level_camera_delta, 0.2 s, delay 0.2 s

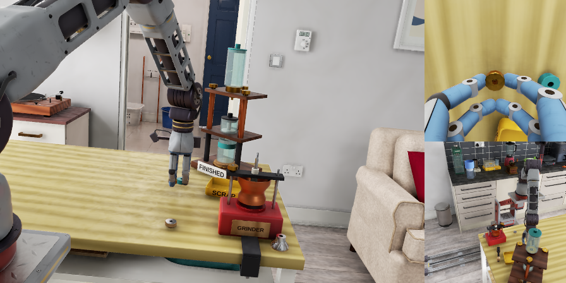R -57 410 1045, 1 100 0, 1 0 100, 19, tips 19 -17 147, 18 17 147, -18 6 143, -18 -6 143. Base. Camera 454, 3 26 96, 100 -10 0

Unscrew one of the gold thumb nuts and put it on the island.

R499521500500501500485t500512496i500481493m500493497r500507497 B500500500
